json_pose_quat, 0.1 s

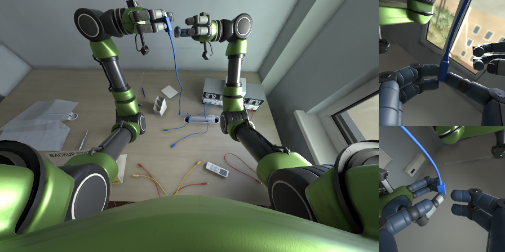R 497 22 1473, -68 63 38, -49 -78 40, 25, tips 0 -22 130, 12 21 131, -12 20 130. L 465 53 1506, -55 -80 25, 78 -59 -20, 5, tips 0 12 129, 12 -11 130, -12 -10 130. Base. Head 0 62. Camera 100 1 1653, 47 0 -88, 0 -100 0
{"right": {"position": [0.497, 0.022, 1.473], "rotation": [0.124, -0.461, 0.311, 0.822], "gripper": 0.025, "thumb": [0.000, -0.022, 0.130], "index": [0.012, 0.021, 0.131], "middle": [-0.012, 0.020, 0.130]}, "left": {"position": [0.465, 0.053, 1.506], "rotation": [0.295, 0.509, 0.341, -0.734], "gripper": 0.005, "thumb": [0.000, 0.012, 0.129], "index": [0.012, -0.011, 0.130], "middle": [-0.012, -0.010, 0.130]}, "base": [0.000, 0.000, 0.000], "head": [-0.001, 1.081]}

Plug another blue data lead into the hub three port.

{"right": {"position": [0.496, 0.023, 1.450], "rotation": [0.123, -0.461, 0.311, 0.822], "index": [0.012, 0.020, 0.131]}, "left": {"position": [0.465, 0.053, 1.484], "rotation": [0.295, 0.508, 0.340, -0.734], "gripper": 0.000, "thumb": [0.000, 0.007, 0.127], "index": [0.012, -0.006, 0.129], "middle": [-0.012, -0.005, 0.128]}, "head": [-0.002, 1.081]}
